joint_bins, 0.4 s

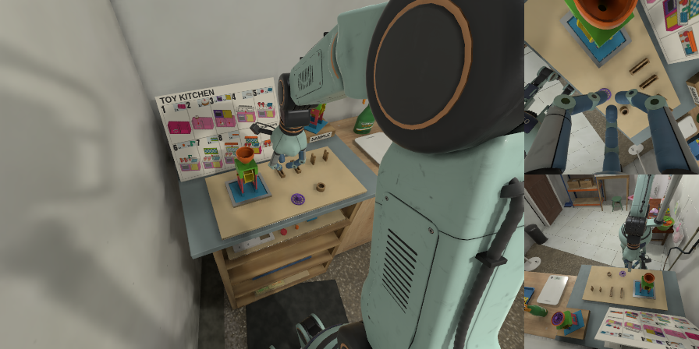R joints 20 5 112 5 44 56, 418 -154 166, 18 -6 -98, 18 -98 10, 14, tips 0 -16 144, 12 7 143, -13 7 143. Torso joints 235. Camera 42 166 634, 58 -38 -72, -55 -84 0

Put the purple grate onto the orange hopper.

147 137 174 153 55 101 0 128 137 125 116 122 123 140 122 124 128
